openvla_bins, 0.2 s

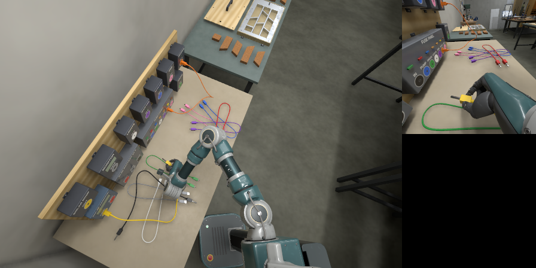R -181 168 1150, -55 -8 83, 64 -68 36, 2, tips 16 35 124, 15 60 126, 7 45 63, -10 42 57, -22 42 51. Base. Camera 1211, 9 -39 -91

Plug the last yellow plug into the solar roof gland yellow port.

129 148 94 130 117 104 0 128 128 128 128 128 128 128 128 128 127 129 127 128 128 128 128 128 128
